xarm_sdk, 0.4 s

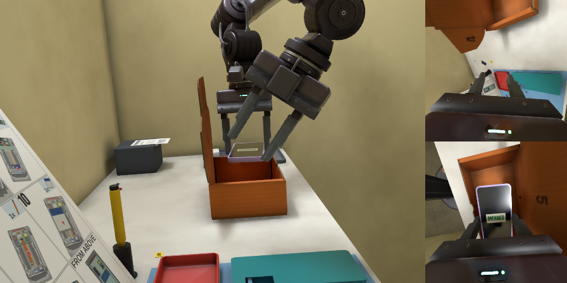R 362 -203 99, 2 14 -99, 99 -14 0, 70. L 371 49 160, 59 -1 -81, -76 35 -55, 48. Base. Camera 417 639 278, 2 -98 -19, -100 0 -8
right.set_servo_cartesian([362.0, -202.5, 98.8, 180.0, -8.2, 82.1])
right.set_gripper_position(537)
left.set_servo_cartesian([371.5, 48.8, 159.7, -145.8, 11.3, -107.4])
left.set_gripper_position(374)
base.move(0.0, 0.0, 0.0)

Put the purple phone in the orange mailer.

right.set_servo_cartesian([367.9, -169.4, 99.1, 180.1, -8.2, 88.4])
right.set_gripper_position(460)
left.set_servo_cartesian([371.3, 48.9, 159.7, -145.8, 11.4, -107.4])
base.move(0.0, -0.1, 0.0)
